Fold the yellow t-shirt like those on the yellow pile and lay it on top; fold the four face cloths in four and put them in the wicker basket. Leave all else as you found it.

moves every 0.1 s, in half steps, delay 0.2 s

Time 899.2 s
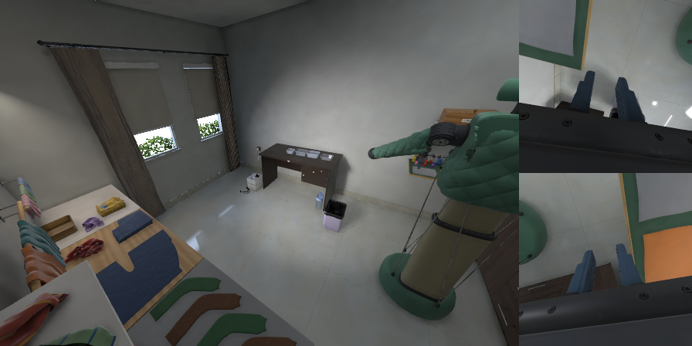C528 R942731629504599514559486579030e998681510 L905731658513599508441514421030e772677645

B533500498
B534500498
B533500499
B533500499
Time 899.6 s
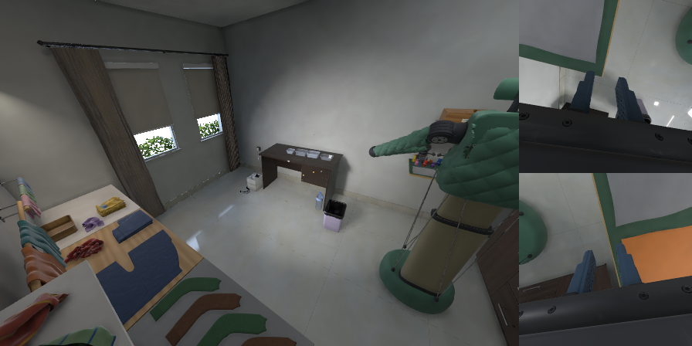C528 R951731640504599514560486579030e999681520 L914731668513599508440514421030e780677656

B532500499
B530500498
B528500498
B526500499
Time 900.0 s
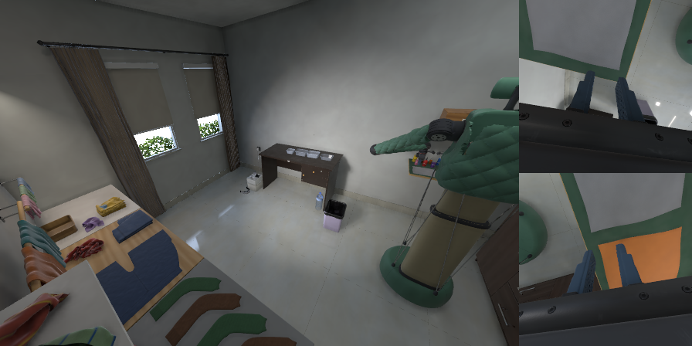C528 R959731650504599514560486579030e999681530 L922731678513599508440514421030e788677667

B523499499
B520499499
B516500499
B512501500
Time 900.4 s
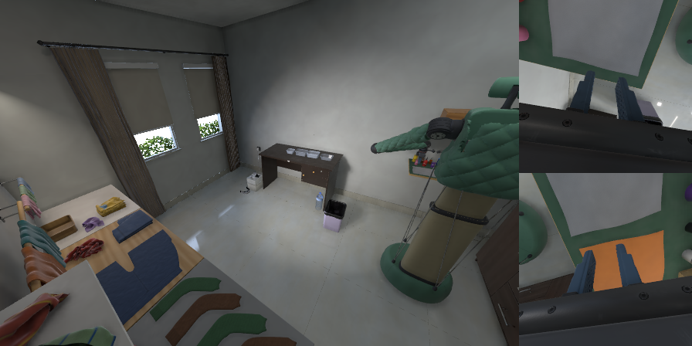C528 R965731657504599514560486579030e999681535 L928731685513599507440514421030e793677674

B507500500
hold
hold
hold
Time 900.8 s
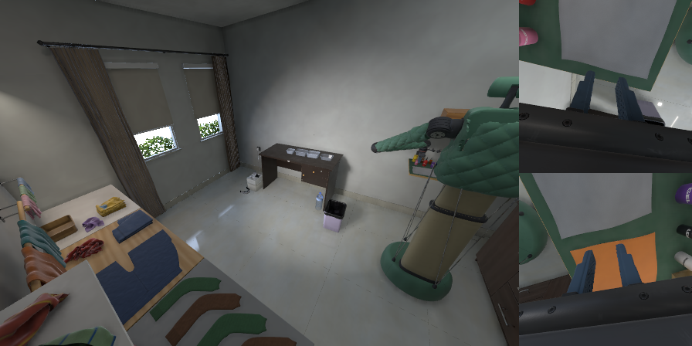C528 R967731660504599514560486579030e999681539 L931731689513599507440514422030e797677678

hold
hold
hold
hold
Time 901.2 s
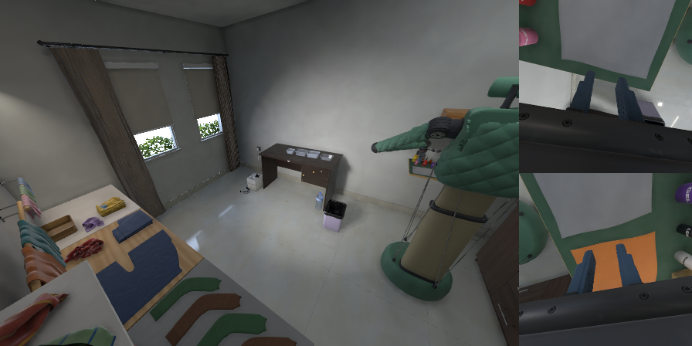C528 R967731660504599514560486579030e999681539 L931731688513599508440514422030e797677678

hold
hold
hold
Re479526500
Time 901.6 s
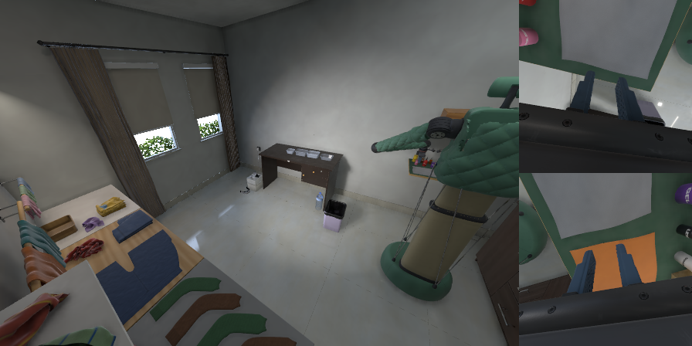C528 R967731660504599514560486579030e999681539 L931731689513599508440514422030e797677678

Re458552493
Re444566490
Re439566491
Re433566493
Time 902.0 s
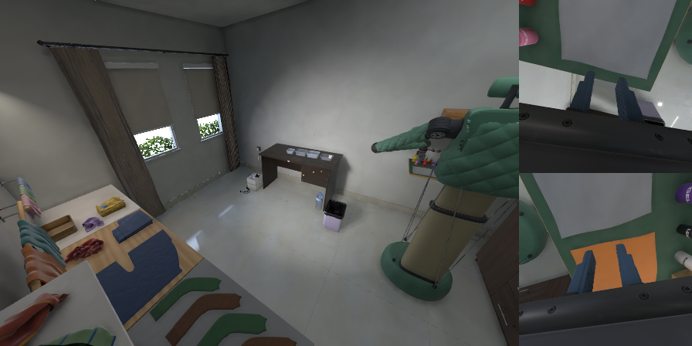C528 R967731660504599514560487579030e999686538 L931731688513599508440514422030e797677678

Re431562497
Re430558498
Re429554500
Re426552503
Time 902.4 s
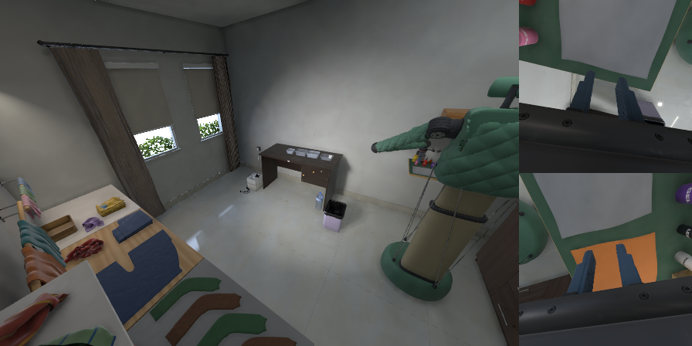C528 R967731660504599514560487579030e999703534 L931731689513599508440514422030e797677678

Re422548505
Re421546507
Re419542510
Re430534512
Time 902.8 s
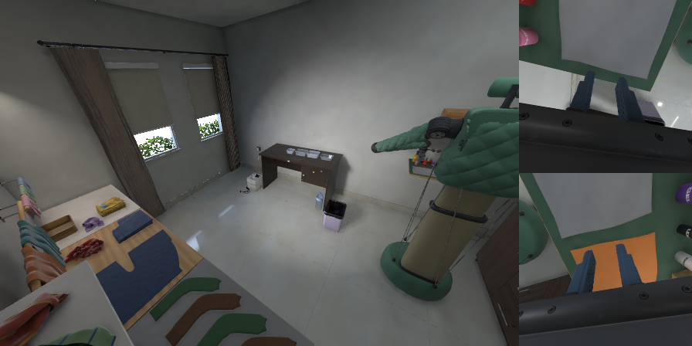C528 R967731660504599514560487579030e991711533 L931731689513599508440514422030e797677678

hold
hold
hold
hold
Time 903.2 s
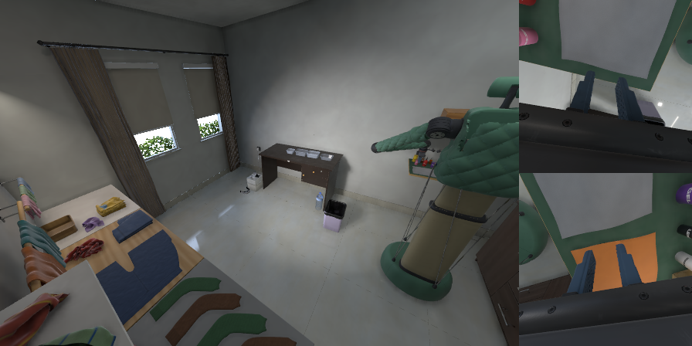C528 R967731660504599514560486579030e978718533 L931731689513599508440514422030e797677678

hold
R505500512499500502500 L506500510499500502500
R510504528 L513506523496500503500
R515510540496500503500 L518512533496500503500
